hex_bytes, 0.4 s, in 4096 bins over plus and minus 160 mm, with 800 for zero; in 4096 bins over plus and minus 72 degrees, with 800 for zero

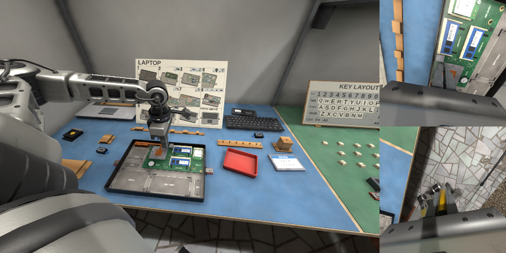R 381 228 -54, 0 100 0, 52 0 -86, 16. L -94 382 368, 0 100 0, -10 0 -99, 4. Base. Head 36 39. Camera 423, 0 63 78, 100 0 0

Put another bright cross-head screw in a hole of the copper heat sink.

800800800800800800FFF8087FE85F800800800FF3800800800800800
